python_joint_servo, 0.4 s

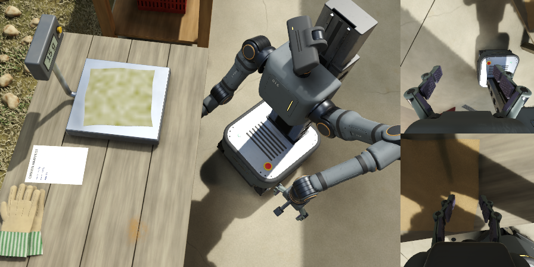R joints 21 6 58 0 -75 56, 526 -287 264, 6 -9 -99, -85 -53 0, 55. L joints 0 137 117 134 -71 19, 401 338 754, 0 0 -100, 0 -100 0, 106. Torso joints 328. Camera 903 357 2098, -29 -30 -91, -78 63 4
right.servo_j([0.358, 0.101, 1.016, 0.004, -1.314, 0.975])
right.gripper.move(0.055)
left.servo_j([0.009, 2.397, 2.040, 2.342, -1.239, 0.330])
left.gripper.move(0.106)
torso.move(0.328)

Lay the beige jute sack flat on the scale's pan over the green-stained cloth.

right.servo_j([0.341, 0.105, 1.017, 0.008, -1.298, 0.975])
